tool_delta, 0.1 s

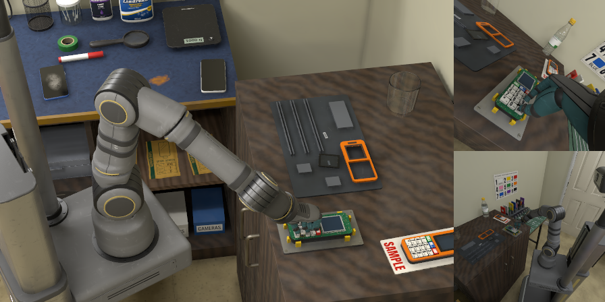R 146 1262 1035, -2 98 17, 99 0 11, 2, tips 12 30 105, 13 51 106, 6 37 59. Base. Camera 1305, -1 70 71, 100 1 0

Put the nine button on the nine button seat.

R500500500500500500502t500498500i500502500m500500499 B500500500
